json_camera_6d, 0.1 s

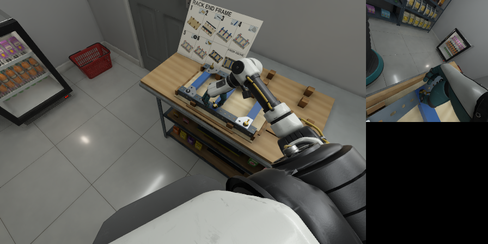R 140 -79 771, 0 54 84, -100 -3 2, 32, tips 15 23 124, 23 70 125, 6 69 125, -10 40 66, -21 39 59. Base. Head -26 57. Camera 709, 0 -54 -84
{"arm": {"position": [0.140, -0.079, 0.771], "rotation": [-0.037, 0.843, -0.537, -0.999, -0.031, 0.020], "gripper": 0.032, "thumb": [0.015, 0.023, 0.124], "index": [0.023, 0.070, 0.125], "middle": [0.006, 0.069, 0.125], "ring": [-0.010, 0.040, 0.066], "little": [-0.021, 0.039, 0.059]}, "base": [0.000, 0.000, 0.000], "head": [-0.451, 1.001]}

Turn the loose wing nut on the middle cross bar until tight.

{"arm": {"position": [0.144, -0.079, 0.771], "rotation": [-0.036, 0.843, -0.537, -0.999, -0.031, 0.019], "gripper": 0.027, "thumb": [0.015, 0.020, 0.124], "index": [0.023, 0.066, 0.125], "middle": [0.006, 0.064, 0.125], "ring": [-0.010, 0.040, 0.066], "little": [-0.022, 0.039, 0.059]}, "base": [0.000, 0.000, 0.000], "head": [-0.451, 1.001]}
